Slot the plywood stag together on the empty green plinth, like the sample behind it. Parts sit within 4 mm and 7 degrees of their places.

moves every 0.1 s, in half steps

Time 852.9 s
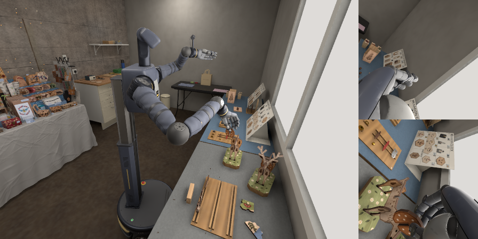C525 R583612467537590477552500585000t518542621i521559624m504556621r488566622l472567609e503582395 L568515579595514472471500404096t515512623i521394624m504394625r487393622l472396602e499544637

R556500572502466499500
R557518564502470499500
R558536548502472499500
R553550537502474499500
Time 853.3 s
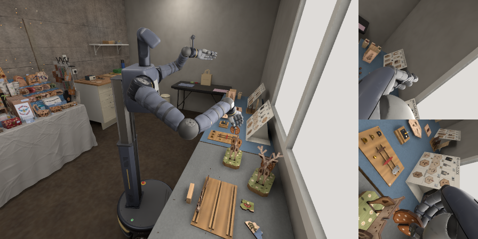C525 R596617480541590487532500595000t518542621i521559624m504556621r488566622l472567609e514582407 L568515579595514472471500404096t515512623i521394624m504394625r487393622l472396602e499544637

R543550522500480500500
R530544512500486500500
R517536504
R504528500
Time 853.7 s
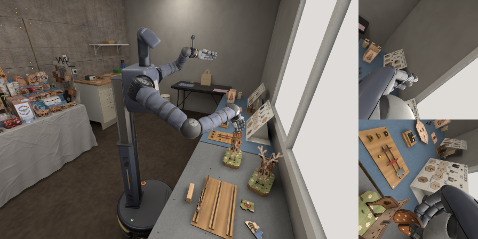C525 R602626483542590490524500597000t518542621i521559624m504556621r488566622l472567609e517585414 L568515579595514472471500404096t515512623i521394624m504394625r487393622l472396602e499544637

R500514500
hold
R500502500
hold
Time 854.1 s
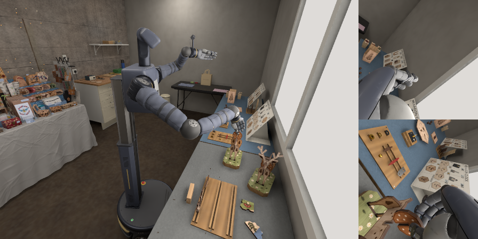C525 R602628483542590490524499597000t518542621i521559624m504556621r488566622l472567609e517586415 L568515579595514472471500404096t515512623i521394624m504394625r487393622l472396602e499544637

hold
hold
R499500498500498500500
R501500497500496500500
R501502497501496502500
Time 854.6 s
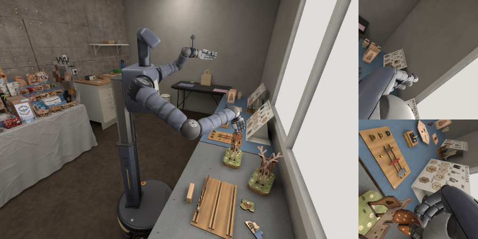C525 R602628483542590491522499598000t518542621i521559624m504556621r488566622l472567609e517586415 L568515579595514472471500404096t515512623i521394624m504394625r487393622l472396602e499544637

R501504497501496504500
R501506497
R502508499501496502500
R500510500
